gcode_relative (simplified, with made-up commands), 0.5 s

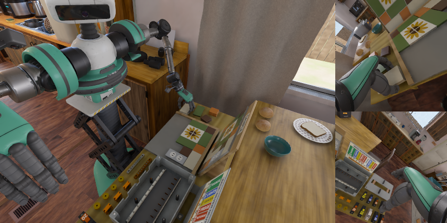R 408 -435 1291, 0 -1 -100, 100 0 0, 96, tips 15 -12 123, 21 106 124, 4 106 125, -13 107 122, -28 104 102. L 331 336 833, 0 1 -100, -100 -5 0, 55, tips 15 -12 125, 24 -82 126, 7 -82 125, -10 -40 66, -21 -39 59. Base. Camera 680 -458 1556, -39 64 -66, 85 53 2

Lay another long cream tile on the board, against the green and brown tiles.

T2 G91 G1 X0.4 Y0.5 Z-2.4 A0.0 B0.0 C0.0 S33.8
T2 M100 (thumb) 0.5 -7.6 -1.4
T2 M100 (index) -0.9 4.3 -0.9
T2 M100 (middle) -1.0 4.4 -1.4
T2 M100 (little) -0.1 0.0 -1.0
